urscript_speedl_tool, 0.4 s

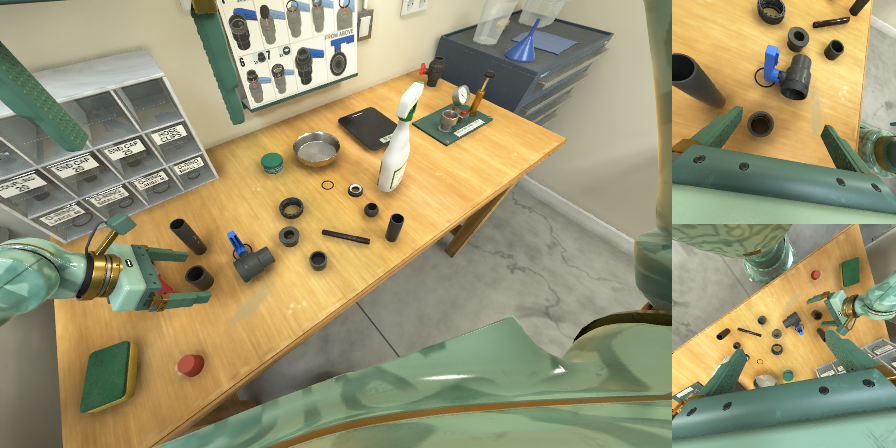R -142 107 179, 0 100 0, -95 0 -30, 110. L -281 445 195, 51 79 34, 66 -10 -74, 110. Base. Head -17 54. Camera 531, 0 81 58, 100 0 0

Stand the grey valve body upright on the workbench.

speedl(in_tool([0.000, 0.000, 0.000, 0.00, 0.00, 0.00]), a=5) # right
rq_move(0) # right
speedl(in_tool([0.040, 0.025, 0.053, -0.04, 0.07, 0.20]), a=5) # left
rq_move(0) # left
set_base([0.000, 0.000, 0.000])
set_head([0.00, 0.00])
